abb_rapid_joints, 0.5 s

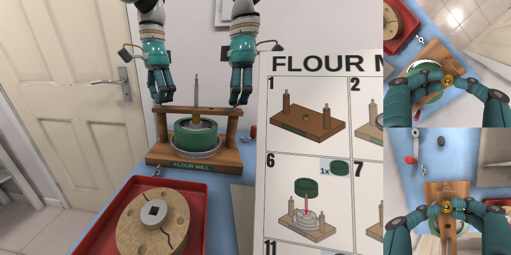R joints 119 61 -113 95 -66 68 70, 495 -218 984, 0 -2 -100, -92 39 -1, 15, tips 0 -19 130, 12 13 131, -12 14 131. L joints 109 17 -91 42 -70 84 68, 576 -26 980, 0 -1 -100, 93 37 0, 16, tips 0 19 129, 12 -14 131, -12 -15 130. Torso joints 477. Base. Head -14 24. Camera 198 -23 1065, 88 -23 -41, -25 -97 0
T_ROB_R: MoveAbsJ [118.6,61.3,-113.2,95.1,-65.8,67.8,69.7], vmax, fine, tool0;
T_ROB_R: g_MoveTo 15.2;
T_ROB_R: Set_thumb [0.0,-18.8,129.9];
T_ROB_R: Set_index [11.5,13.4,130.6];
T_ROB_R: Set_middle [-11.5,13.6,130.9];
T_ROB_L: MoveAbsJ [109.2,16.6,-90.9,42.3,-70.4,83.7,67.8], vmax, fine, tool0;
T_ROB_L: g_MoveTo 15.9;
T_ROB_L: Set_thumb [0.0,18.9,129.2];
T_ROB_L: Set_index [11.5,-13.7,130.6];
T_ROB_L: Set_middle [-11.5,-14.5,130.3];
Set_torso [476.9];
Set_base [0.0,0.0,0.0];
Set_head [-14.4,24.1];

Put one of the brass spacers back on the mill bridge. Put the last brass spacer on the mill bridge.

T_ROB_R: MoveAbsJ [118.1,61.1,-113.3,95.0,-66.1,67.3,69.8], vmax, fine, tool0;
T_ROB_R: g_MoveTo 0.7;
T_ROB_R: Set_thumb [0.0,-13.6,127.3];
T_ROB_R: Set_index [11.5,9.4,128.5];
T_ROB_R: Set_middle [-11.5,9.6,128.8];
T_ROB_L: MoveAbsJ [108.8,15.9,-90.9,41.0,-70.3,84.0,67.1], vmax, fine, tool0;
T_ROB_L: g_MoveTo 1.1;
T_ROB_L: Set_thumb [0.0,14.6,126.9];
T_ROB_L: Set_index [11.5,-10.2,128.6];
T_ROB_L: Set_middle [-11.5,-10.6,128.4];
Set_base [0.1,-0.1,0.0];
